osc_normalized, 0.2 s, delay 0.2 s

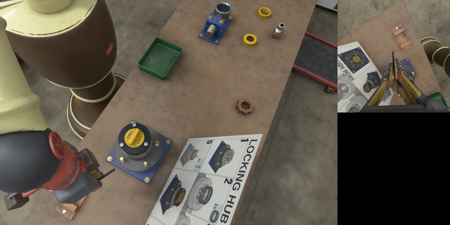R 451 -485 186, 0 1 -100, -82 57 1, 4. Camera 629 -487 726, -13 38 -91, 94 35 1

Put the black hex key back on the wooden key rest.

[-0.097, -0.111, -0.220, 0.017, 0.006, 0.234, 1.00]
